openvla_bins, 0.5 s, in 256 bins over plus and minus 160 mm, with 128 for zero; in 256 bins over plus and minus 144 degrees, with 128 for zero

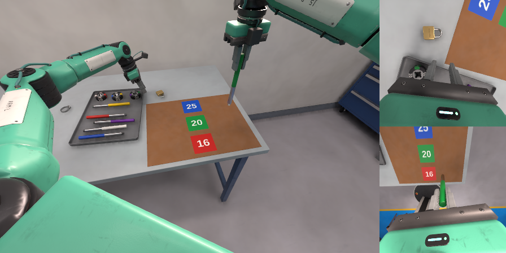R 155 -194 506, 0 68 74, 94 -25 23, 16. L -248 -202 853, 30 62 72, 32 65 -69, 34. Camera 580, 0 -68 -74

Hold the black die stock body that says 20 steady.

128 128 128 128 128 128 1 77 117 158 127 116 127 163
